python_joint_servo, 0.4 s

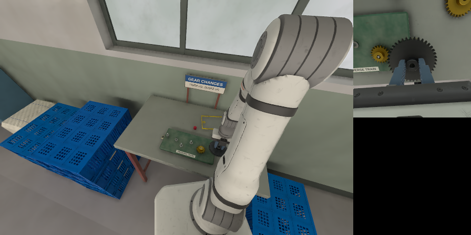R joints 26 16 144 -1 21 0, 339 -136 109, -1 0 -100, -41 -91 1, 26. Torso joints 573. Base. Camera 3 141 753, 67 -8 -74, -11 -99 0
arm.servo_j([0.447, 0.282, 2.505, -0.023, 0.360, -0.007])
arm.gripper.move(0.026)
torso.move(0.573)
base.move(0.000, 0.000, 0.000)

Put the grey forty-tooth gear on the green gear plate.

arm.servo_j([0.154, 0.333, 2.414, 0.000, 0.398, 0.241])
arm.gripper.move(0.001)
